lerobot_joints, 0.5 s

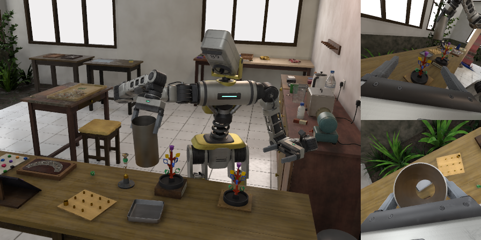R joints 106 83 -79 117 -103 103 -115, 401 -431 1170, 37 -28 -88, -60 -80 0, 98. L joints -4 18 13 116 -80 80 -64, 380 145 1016, 30 -95 -9, -96 -30 0, 110. Torso joints 463. Base. Camera 1675 -481 1649, -93 14 -33, 14 99 2
{"right_j1.pos": 106.3, "right_j2.pos": 83.0, "right_j3.pos": -78.8, "right_j4.pos": 117.1, "right_j5.pos": -102.6, "right_j6.pos": 103.5, "right_j7.pos": -114.8, "right_grip.pos": 89, "left_j1.pos": -4.2, "left_j2.pos": 18.4, "left_j3.pos": 12.9, "left_j4.pos": 115.8, "left_j5.pos": -79.8, "left_j6.pos": 79.6, "left_j7.pos": -64.1, "left_grip.pos": 100, "t1.pos": 463.0, "forward.pos": 0.0, "left.pos": 0.0, "turn_left.pos": 0.0}

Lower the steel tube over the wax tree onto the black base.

{"right_j1.pos": 111.4, "right_j2.pos": 67.1, "right_j3.pos": -82.3, "right_j4.pos": 117.3, "right_j5.pos": -97.7, "right_j6.pos": 101.1, "right_j7.pos": -109.8, "right_grip.pos": 80, "left_j1.pos": -4.2, "left_j2.pos": 18.4, "left_j3.pos": 12.9, "left_j4.pos": 115.9, "left_j5.pos": -79.7, "left_j6.pos": 79.6, "left_j7.pos": -64.0, "left_grip.pos": 100, "t1.pos": 462.3, "forward.pos": 0.0, "left.pos": -0.1, "turn_left.pos": 0.0}
